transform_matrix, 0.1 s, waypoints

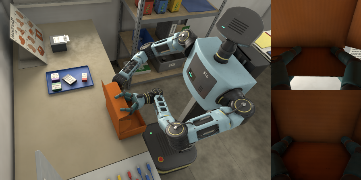R 461 -193 763, 0 -3 -100, 99 15 -1, 105, tips 20 -59 129, 19 62 128, -19 53 131, -19 -54 131. L 506 -16 998, 99 10 5, -10 99 0, 63, tips 18 40 131, 19 -40 131, -19 -39 131, -19 38 131. Base. Camera 677 474 1794, -28 -56 -78, -95 29 13
right matrix: -0.152 0.988 -0.001 0.461 0.988 0.152 -0.027 -0.193 -0.027 -0.006 -1.000 0.763; gripper: 0.105; thumb: 0.020 -0.059 0.129; index: 0.019 0.062 0.128; middle: -0.019 0.053 0.131; ring: -0.019 -0.054 0.131
left matrix: 0.047 -0.103 0.994 0.506 0.007 0.995 0.103 -0.016 -0.999 0.002 0.048 0.998; gripper: 0.063; thumb: 0.018 0.040 0.131; index: 0.019 -0.040 0.131; middle: -0.019 -0.039 0.131; ring: -0.019 0.038 0.131
base: 0.000 0.000 0.000

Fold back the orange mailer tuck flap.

right matrix: -0.142 0.990 0.008 0.460 0.989 0.142 -0.050 -0.197 -0.051 0.001 -0.999 0.748; gripper: 0.090; thumb: 0.019 -0.053 0.131; index: 0.019 0.055 0.131; ring: -0.019 -0.052 0.132
left matrix: -0.154 -0.103 0.983 0.459 -0.015 0.995 0.102 -0.023 -0.988 0.001 -0.154 1.021; gripper: 0.067; thumb: 0.018 0.045 0.131; index: 0.019 -0.045 0.131; middle: -0.019 -0.046 0.131; ring: -0.019 0.046 0.131
